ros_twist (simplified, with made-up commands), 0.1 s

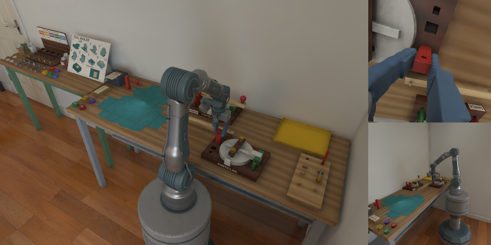R 397 36 97, 1 0 -100, -9 100 0, 25. Base. Camera -508 -497 987, 60 50 -62, 63 -78 -2

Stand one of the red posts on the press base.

twist: {linear: {x: 0.002, y: 0.000, z: 0.020}, angular: {x: 0.00, y: 0.00, z: 0.00}}
gripper: {position: 0.000}
cmd_vel: {linear: {x: 0.000, y: 0.000}, angular: {z: 0.00}}
